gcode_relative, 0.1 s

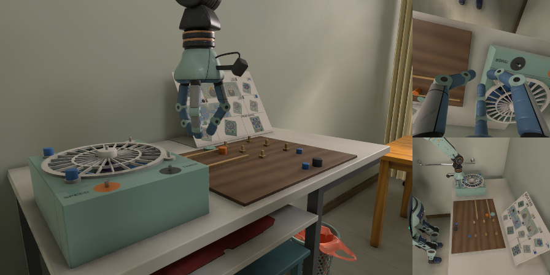R 406 193 151, 0 1 -100, 32 95 0, 25, tips 0 -20 146, 18 10 146, -18 10 147. Base. Camera -21 526 255, 76 -62 -22, -63 -77 -2

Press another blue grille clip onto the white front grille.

G91 G1 X-3.0 Y-25.1 Z-4.6 A0.0 B0.1 C-1.6 S24.5
